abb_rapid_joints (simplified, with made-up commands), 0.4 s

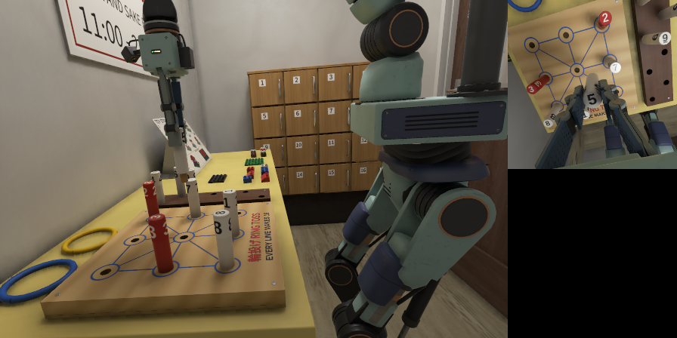R joints -13 30 13 99 -9 51 21, 493 198 209, 1 0 -100, 17 -99 0, 25. Torso joints 382. Base. Camera 232 685 255, 20 -95 -24, -98 -19 -8
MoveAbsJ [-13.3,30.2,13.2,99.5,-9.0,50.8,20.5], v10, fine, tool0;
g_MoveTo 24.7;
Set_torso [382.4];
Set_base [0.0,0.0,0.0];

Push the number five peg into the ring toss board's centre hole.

MoveAbsJ [-19.0,38.4,12.2,98.1,-10.6,43.8,26.4], v300, fine, tool0;
g_MoveTo 0.0;
Set_base [-0.1,-0.1,0.0];
